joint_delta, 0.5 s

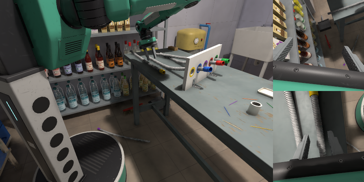R joints 100 42 -119 106 -90 92 14, 520 -291 867, -18 -39 -90, -76 64 -12, 40. L joints 65 65 -22 113 -87 88 -28, 560 345 1221, 58 -45 -68, -81 -43 -40, 110. Torso joints 600. Camera -357 -623 1148, 77 40 -50, 44 -90 -3

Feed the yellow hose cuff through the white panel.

R499489497488509516501503
